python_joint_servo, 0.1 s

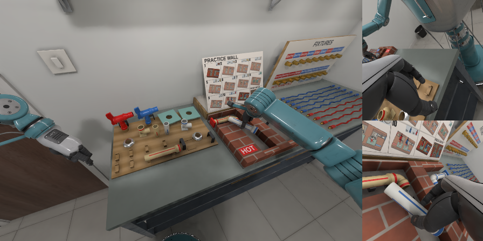R joints 62 42 -51 98 29 -99 77, 575 -313 89, 0 1 -100, 75 -66 -1, 11, tips 16 29 124, 15 66 125, 7 45 63. L joints 75 82 -71 108 122 -80 -79, 363 341 123, 0 1 -100, 20 98 1, 29, tips 15 -17 124, 15 -77 125, 6 -44 74. Torso joints 299. Base. Head 0 43. Camera 154 0 510, 73 0 -68, 0 -100 0
right.servo_j([1.081, 0.732, -0.891, 1.706, 0.500, -1.730, 1.348])
right.gripper.move(0.011)
right.move_thumb(0.016, 0.029, 0.124)
right.move_index(0.015, 0.066, 0.125)
right.move_middle(0.007, 0.045, 0.063)
left.servo_j([1.315, 1.428, -1.241, 1.887, 2.130, -1.391, -1.386])
left.gripper.move(0.029)
left.move_thumb(0.015, -0.017, 0.124)
left.move_index(0.015, -0.077, 0.125)
left.move_middle(0.006, -0.044, 0.074)
torso.move(0.299)
base.move(0.000, 0.000, 0.000)
head.move(-0.002, 0.751)

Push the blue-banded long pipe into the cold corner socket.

right.servo_j([1.106, 0.783, -0.875, 1.579, 0.506, -1.703, 1.364])
right.gripper.move(0.000)
right.move_thumb(0.016, 0.038, 0.121)
right.move_index(0.016, 0.057, 0.123)
left.servo_j([1.317, 1.429, -1.239, 1.888, 2.131, -1.393, -1.384])
left.move_thumb(0.015, -0.016, 0.124)
left.move_index(0.015, -0.076, 0.125)
left.move_middle(0.006, -0.043, 0.074)
